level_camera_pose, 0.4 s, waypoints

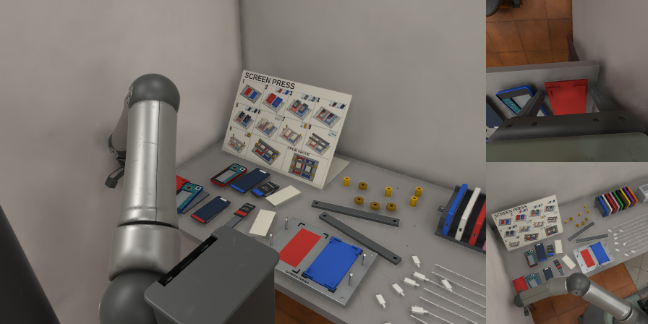R -323 742 973, 16 97 20, -80 0 60, 91. Camera 757, -3 55 84, 100 5 0
R419686493516597520420500560091

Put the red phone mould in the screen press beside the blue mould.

R419685493516597520420500560073
